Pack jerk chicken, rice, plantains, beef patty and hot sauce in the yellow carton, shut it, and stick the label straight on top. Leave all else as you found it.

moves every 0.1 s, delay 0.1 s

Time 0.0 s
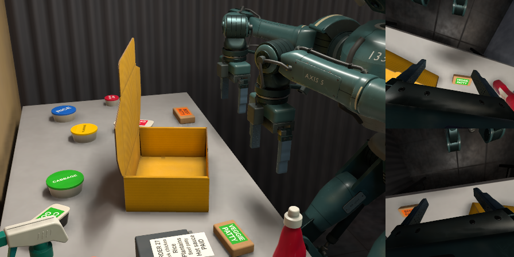C524 R530620559500600501532500405110e539576632 L541614468500600499533500406110e594570416

hold
R500497500 L500497500
R500490500e500491500 L500490500e500491500
R500482500e500482500 L500482500e500482500
R500478500e500477500 L500477500e500477500
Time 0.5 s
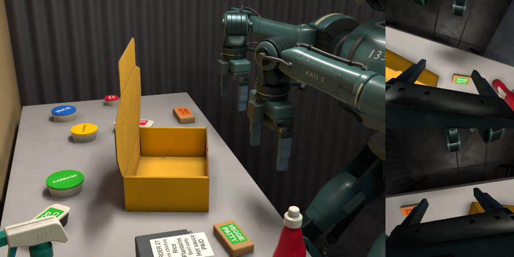C524 R530615559500600500532500405110e539573632 L541610468500600499533500406110e594566416

R500481500e500479500 L500481500e500479500
R500487500e500485500 L500487500e500485500
hold
hold
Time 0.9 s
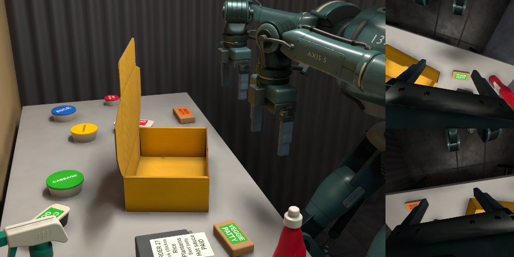C524 R530610559500600501532501405110e539566632 L541604468500600499533500406110e594560416

hold
hold
hold
B502499501
B511497503
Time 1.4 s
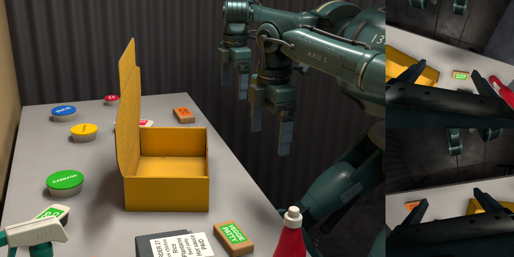C524 R530610559500600501532500405110e539567632 L541604468500600499533500406110e594560416

B526494507
B541490511
B552487514
B557486515
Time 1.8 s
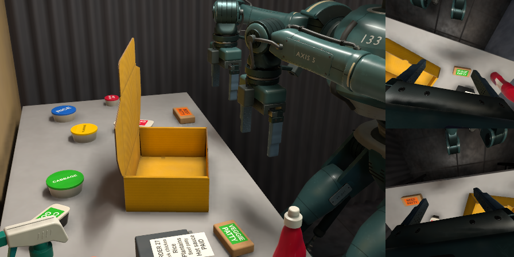C524 R514610555500600501535501406110e521567628 L528604464499600499536500407110e582560413

B557486515
B553487514
B544489512
B531492509
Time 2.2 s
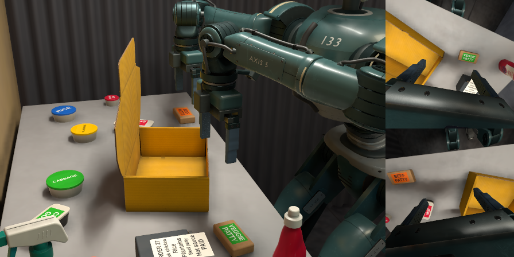C524 R492610548500600501539500408110e495567621 L510604458500600499539500408110e564560409

B516496505
hold
hold
hold
